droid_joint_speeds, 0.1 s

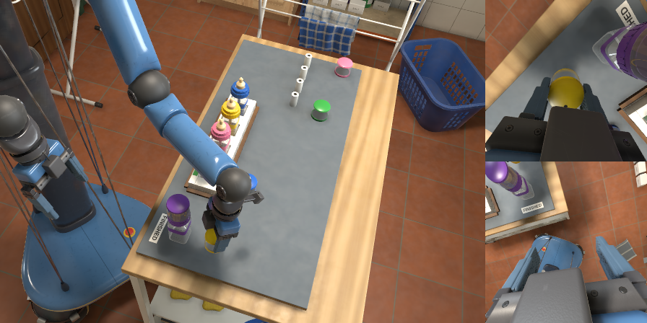R joints -29 -5 138 0 -114 0, 376 -55 1110, 28 16 -95, 48 -88 0, 94. L joints 2 25 66 8 -94 -111, 575 203 930, -5 -14 -99, -95 32 0, 51. Torso joints 831. Base. Camera 985 -129 1950, -44 42 -80, 61 79 7

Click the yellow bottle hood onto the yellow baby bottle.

[0.02, 0.00, -0.01, 0.01, 0.00, -0.01, 0.00, 0.38, -0.39, 0.89, 0.01, -0.39, 0.73, 0.55, 0.000, 0.000, 0.000, 0.00]
